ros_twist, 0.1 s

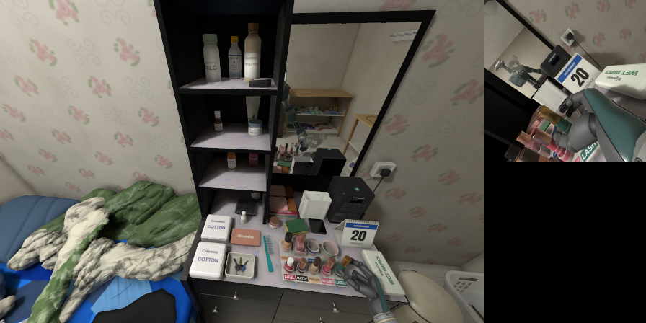R 300 -454 336, 89 46 -5, 46 -89 -2, 37, tips 15 21 125, 23 73 126, 6 73 126, -10 41 66, -21 40 59. Base. Head -15 34. Camera 135 -27 978, 80 -21 -56, -26 -97 0

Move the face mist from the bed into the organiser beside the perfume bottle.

twist: {linear: {x: -0.082, y: -0.035, z: 0.042}, angular: {x: 0.00, y: 0.00, z: 0.00}}
gripper: {position: 0.037}
thumb: {thumb_x: 0.000, thumb_y: 0.000, thumb_z: 0.000}
index: {index_x: 0.000, index_y: 0.000, index_z: 0.000}
middle: {middle_x: 0.000, middle_y: 0.000, middle_z: 0.000}
ring: {ring_x: 0.000, ring_y: 0.000, ring_z: 0.000}
little: {little_x: 0.000, little_y: 0.000, little_z: 0.000}
cmd_vel: {linear: {x: 0.000, y: 0.000}, angular: {z: 0.00}}
head: {pan: 0.00, tilt: 0.00}
